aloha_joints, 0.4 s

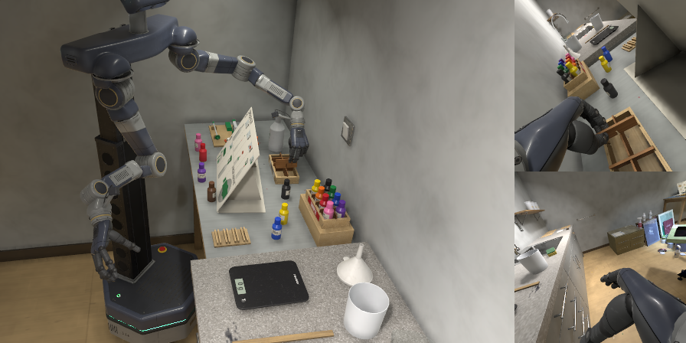R joints -14 18 98 101 29 -60 6, 358 -560 141, 76 7 -64, 9 -100 0, 96, tips 15 -12 123, 21 106 124, 4 106 125, -13 107 122, -28 104 102. L joints 54 72 -101 54 121 -56 -69, 559 304 96, -6 -6 -100, -57 82 -1, 0, tips 15 -38 124, 24 -52 125, 7 -53 125, -10 -42 58, -21 -41 53. Torso joints 726. Base. Camera 1037 -1272 1067, -32 78 -54, 91 41 6
[0.935, 1.257, -1.762, 0.934, 2.107, -0.973, -1.208, 0.00, 0.015, -0.038, 0.124, 0.024, -0.052, 0.125, 0.007, -0.053, 0.125, -0.010, -0.042, 0.058, -0.021, -0.041, 0.053, -0.246, 0.310, 1.703, 1.764, 0.507, -1.041, 0.107, 1.00, 0.015, -0.012, 0.123, 0.021, 0.106, 0.124, 0.004, 0.106, 0.125, -0.013, 0.107, 0.122, -0.028, 0.104, 0.102, 0.726, 0.000, 0.000, 0.000]

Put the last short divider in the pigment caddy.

[0.946, 1.236, -1.787, 0.949, 2.105, -0.915, -1.235, 0.00, 0.015, -0.045, 0.122, 0.023, -0.048, 0.124, 0.006, -0.050, 0.123, -0.010, -0.041, 0.058, -0.020, -0.040, 0.053, -0.247, 0.310, 1.704, 1.763, 0.508, -1.039, 0.106, 1.00, 0.015, -0.012, 0.123, 0.021, 0.106, 0.124, 0.004, 0.106, 0.125, -0.013, 0.107, 0.122, -0.028, 0.104, 0.102, 0.726, 0.000, 0.000, 0.000]
